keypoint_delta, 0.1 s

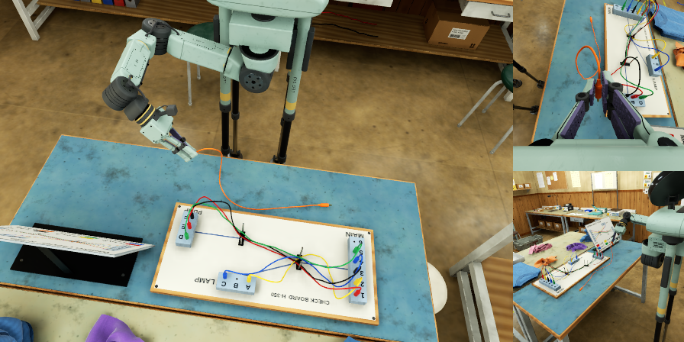R -151 859 666, 70 68 -23, -11 -22 -97, 10. Base. Camera 1860, 4 82 58, 100 -5 0

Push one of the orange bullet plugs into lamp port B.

R549487490523465473525464495
